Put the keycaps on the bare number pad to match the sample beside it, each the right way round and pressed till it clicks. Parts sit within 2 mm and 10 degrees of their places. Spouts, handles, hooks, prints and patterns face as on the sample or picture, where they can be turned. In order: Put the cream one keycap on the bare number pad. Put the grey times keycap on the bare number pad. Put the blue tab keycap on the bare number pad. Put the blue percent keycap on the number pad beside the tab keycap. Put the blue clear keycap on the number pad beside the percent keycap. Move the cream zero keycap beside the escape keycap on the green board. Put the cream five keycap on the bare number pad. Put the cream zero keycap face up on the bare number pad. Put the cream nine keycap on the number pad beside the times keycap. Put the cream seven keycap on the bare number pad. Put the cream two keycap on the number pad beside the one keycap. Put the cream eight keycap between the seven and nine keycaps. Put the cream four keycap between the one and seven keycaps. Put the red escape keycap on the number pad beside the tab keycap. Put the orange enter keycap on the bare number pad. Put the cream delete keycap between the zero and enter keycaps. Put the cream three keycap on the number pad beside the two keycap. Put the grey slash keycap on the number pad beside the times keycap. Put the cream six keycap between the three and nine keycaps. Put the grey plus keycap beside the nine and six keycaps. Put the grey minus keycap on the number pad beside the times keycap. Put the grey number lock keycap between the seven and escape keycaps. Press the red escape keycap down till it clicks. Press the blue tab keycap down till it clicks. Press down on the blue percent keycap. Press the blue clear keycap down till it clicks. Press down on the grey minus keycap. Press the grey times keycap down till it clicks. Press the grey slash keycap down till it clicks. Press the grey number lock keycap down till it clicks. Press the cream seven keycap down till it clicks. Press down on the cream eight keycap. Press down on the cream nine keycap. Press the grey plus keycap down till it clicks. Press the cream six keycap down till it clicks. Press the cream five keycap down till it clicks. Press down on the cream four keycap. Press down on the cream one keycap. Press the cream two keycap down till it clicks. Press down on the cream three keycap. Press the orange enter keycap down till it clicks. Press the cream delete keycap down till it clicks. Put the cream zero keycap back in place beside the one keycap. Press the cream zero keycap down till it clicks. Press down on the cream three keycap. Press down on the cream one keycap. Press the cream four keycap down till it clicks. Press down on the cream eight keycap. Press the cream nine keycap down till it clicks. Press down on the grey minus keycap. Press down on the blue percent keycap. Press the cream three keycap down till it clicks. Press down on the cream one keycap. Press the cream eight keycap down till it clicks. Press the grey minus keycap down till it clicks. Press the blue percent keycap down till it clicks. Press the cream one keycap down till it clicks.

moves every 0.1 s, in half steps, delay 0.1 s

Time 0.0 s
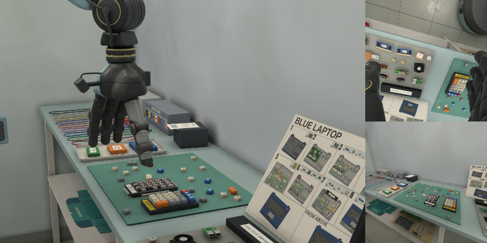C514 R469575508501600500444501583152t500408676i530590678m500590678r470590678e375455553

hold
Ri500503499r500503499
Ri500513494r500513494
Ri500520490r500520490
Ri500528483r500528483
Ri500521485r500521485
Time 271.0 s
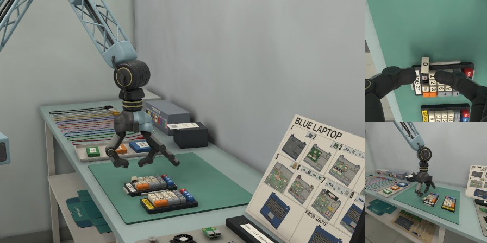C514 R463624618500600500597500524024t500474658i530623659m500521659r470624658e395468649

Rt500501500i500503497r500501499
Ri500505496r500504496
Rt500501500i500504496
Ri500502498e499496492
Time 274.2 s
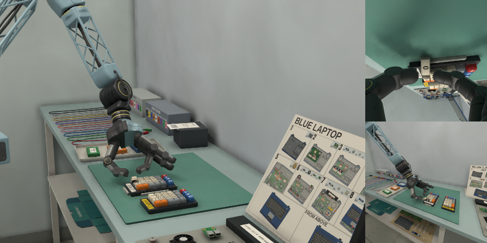C514 R463631620525574437596488524022t500476658i530622660m500521660r470622659e384486692

R500504500487500495500e485538548
hold
hold
hold
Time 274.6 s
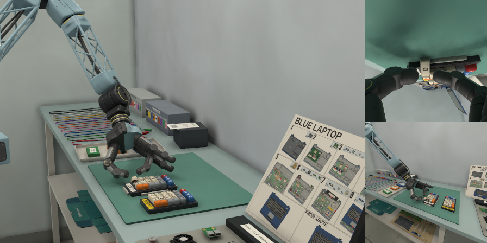C514 R463632620526571434596488525022t500476658i530622660m500521660r470622659e382491698

hold
R499506494502494504500t500504500i500503497m500497500r500502498
R501514488505490506500t500505500m500495500
R501512488t500505500
R502506496t500504500m500495500
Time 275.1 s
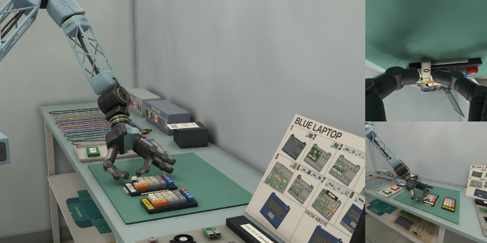C514 R463634618527573437595490529014t500480658i530621660m500517660r470622660e384491697

Rt500504500m500495500
Rm500495500
Rt500504499m500495500
Rt500500499i500503497m500498499
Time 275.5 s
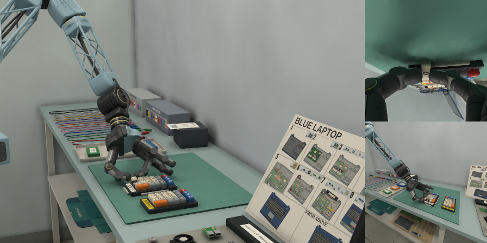C514 R463634618527573437595489529008t500482659i530621660m500514661r470621660e384491697

Rt500501498i500500499m500497498r500499500
Ri500499501r500498502
R500494500t500503498i500499501m500496498r500498502
R498486502502498500500i500499500
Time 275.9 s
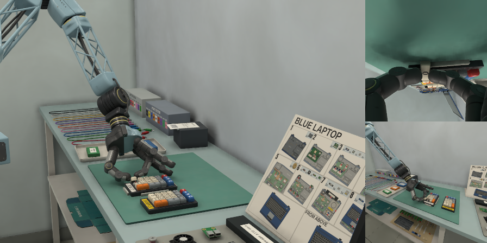C514 R463634618527573437595489529008t500482658i530618663m500513660r470618663e384491697

R498478502506498501500t500503499r500499500
R500474496511500505500
R503476490519500508500i500495504r500498501e513436416
R506482483525498511500i500494504r500494504e520430393
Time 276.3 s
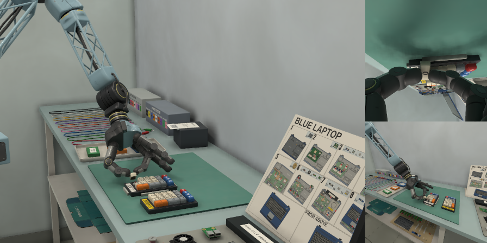C514 R463629618526577441595490529008t500482658i530616664m500513660r470616664e384481686

R504488485527496511500e523436387
R504492485525498511500e524446393
R505494489523498509500
R505496489521498510500
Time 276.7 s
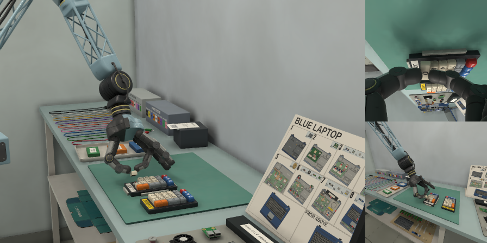C514 R464627615520589458595492529008t500482658i530610668m500513660r470611668e388470665

R505496487521498510500e518470407
R503498490521498510500
R503500492519496510500
R505500489519496510500e515484422
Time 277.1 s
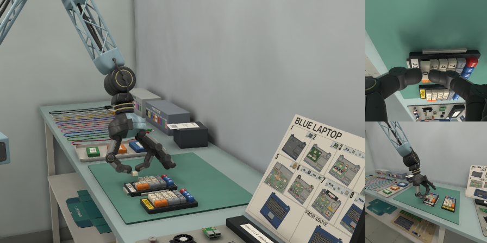C514 R464627613515595471595494531008t500482658i530610668m500513660r470611668e392465647

R505500489519498510500e516490428
R503500492519498510500e514492430
R505500487521496510500e516496430
R505502487523496511500e521500433
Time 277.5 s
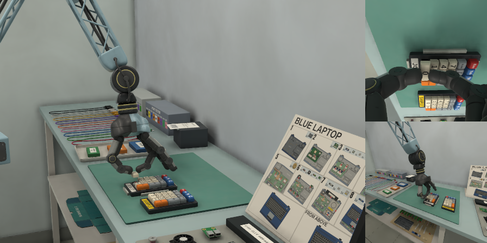C514 R465627611509598484594497533008t500482658i530610668m500513660r470611668e395463633

R505504487524496513500e523504437
R505504489521496512500e522508447
R503506492517496510500e519508458
R502504496e513506472
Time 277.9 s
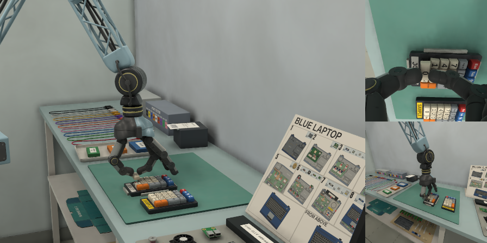C514 R466628609502600497594499535008t500482658i530610668m500513660r470611668e399465622

Re505502487
hold
hold
R500506498500504500500
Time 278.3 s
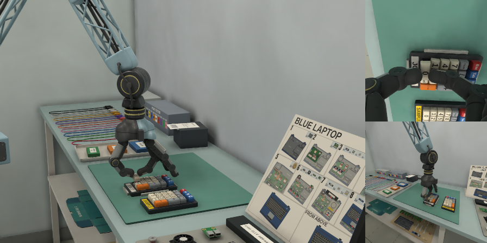C514 R466628609500600500593500536008t500482658i530610668m500513660r470611668e400465621

R500514498500508500500
R500516498
R500514500
R500508500
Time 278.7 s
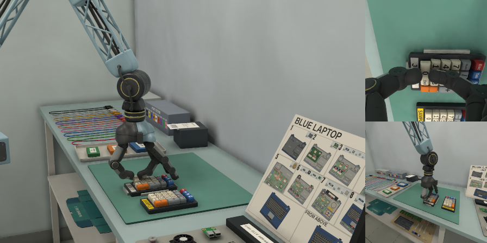C514 R466631609500600500595500532008t500482658i530610668m500513660r470611668e402466621

hold
hold
Rt500502499m500497499
Rt500501500m500499500
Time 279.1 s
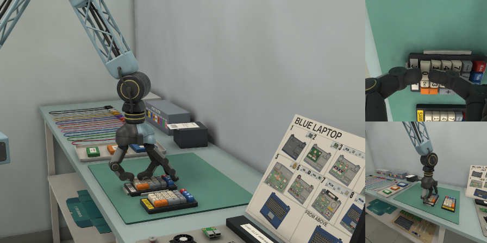C514 R466631609500600500595500532008t500482659i530610668m500513660r470611668e402466621

Rt500499500m500501500
hold
Rt500498500m500502500
Rm500502500
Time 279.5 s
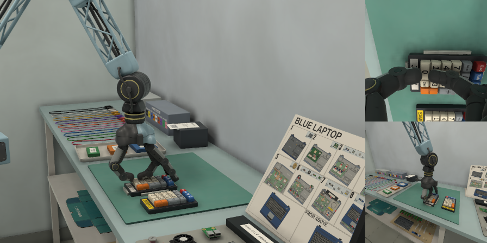C514 R466631609500600500595500532009t500481659i530610668m500513660r470611668e402466621

Rt500496500m500504500
Rt500497500m500505500
Rm500503501
Rm500502501
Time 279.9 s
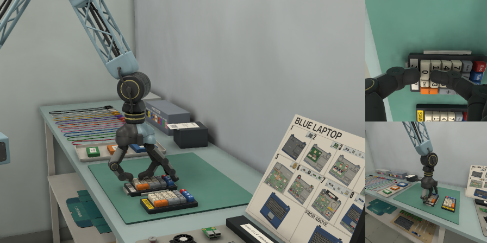C514 R466631609500600500595500532016t500478659i530610668m500517660r470611668e402466621

hold
hold
R500498500
R500490500
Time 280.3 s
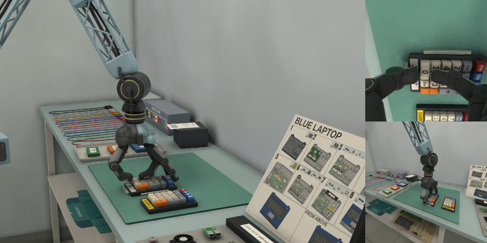C514 R466631609500600500595500532017t500477659i530610668m500518660r470611668e402466621

R500482500i500501499m500501500r500501499
R500470500t500501500i500507495r500507495
R498460500i500510493r500511492
R498460500t500501499i500511492r500510493
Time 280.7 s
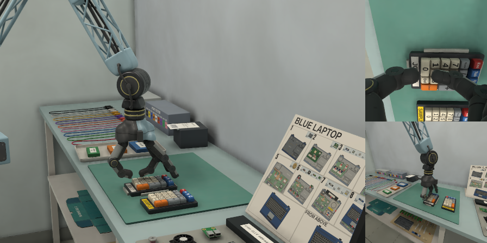C514 R466625609500600500595500532017t500478659i530616664m500519660r470616663e398463621

R498468500r500507494
R500482500i500505496r500504497
R500492500
Rr500505496
